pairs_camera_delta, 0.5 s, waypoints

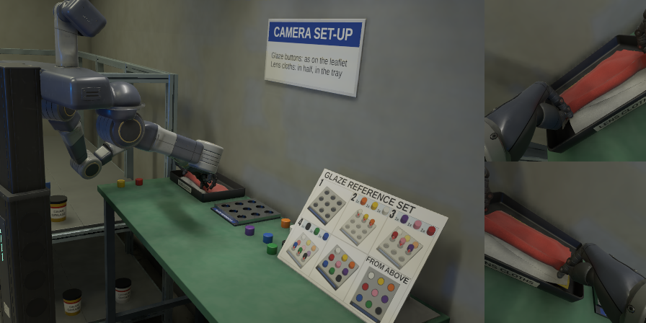R -156 102 1835, 5 91 41, 88 -24 41, 0, tips 10 64 117, 22 42 122, 5 76 124, -10 43 56, -22 42 51. L -249 47 2007, 13 95 28, -88 24 -41, 0, tips 12 -51 119, 21 -39 121, 5 -60 124, -10 -43 56, -22 -42 51. Base. Camera 627, 6 -96 -26

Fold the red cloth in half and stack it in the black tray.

R: position x=+0 y=+2 z=+0 grip=+1 thumb thumb_x=+5 thumb_y=-25 thumb_z=+6 index index_x=+2 index_y=+16 index_z=+3 middle middle_x=+1 middle_y=-15 middle_z=+0 ring ring_x=+0 ring_y=-2 ring_z=+6 little little_x=+1 little_y=-3 little_z=+6 | L: position x=-1 y=+3 z=+0 grip=+3 thumb thumb_x=+3 thumb_y=+15 thumb_z=+4 index index_x=+4 index_y=-19 index_z=+4 middle middle_x=+1 middle_y=+0 middle_z=+1 ring ring_x=+0 ring_y=+2 ring_z=+5 little little_x=+1 little_y=+3 little_z=+6 | base forward=+0 left=+0 turn_left=+0.0
